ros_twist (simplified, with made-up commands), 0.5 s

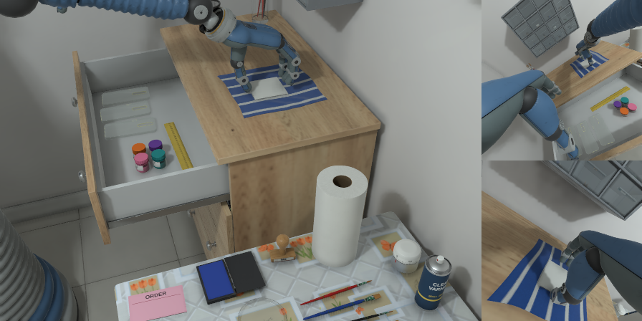R 1046 -105 989, 17 0 -99, 99 -1 17, 87, tips 26 19 198, 37 131 199, 7 131 200, -22 131 194. L 625 162 1184, 0 0 -100, -100 0 0, 154, tips 27 17 196, 37 -167 198, 7 -168 200, -22 -169 194. Camera 622 -1311 1731, 21 74 -63, 95 -30 -4

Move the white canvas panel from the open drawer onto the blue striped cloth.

right_twist: {linear: {x: -0.028, y: -0.001, z: 0.092}, angular: {x: 0.00, y: 0.00, z: 0.00}}
right_gripper: {position: 0.087}
right_thumb: {thumb_x: 0.000, thumb_y: 0.000, thumb_z: 0.000}
right_index: {index_x: 0.000, index_y: 0.000, index_z: 0.000}
right_middle: {middle_x: 0.000, middle_y: 0.000, middle_z: 0.000}
right_ring: {ring_x: 0.000, ring_y: 0.000, ring_z: 0.000}
left_twist: {linear: {x: 0.001, y: 0.000, z: 0.000}, angular: {x: 0.00, y: 0.00, z: 0.00}}
left_gripper: {position: 0.154}
left_thumb: {thumb_x: 0.000, thumb_y: 0.000, thumb_z: 0.000}
left_index: {index_x: 0.000, index_y: 0.000, index_z: 0.000}
left_middle: {middle_x: 0.000, middle_y: 0.000, middle_z: 0.000}
left_ring: {ring_x: 0.000, ring_y: 0.000, ring_z: 0.000}
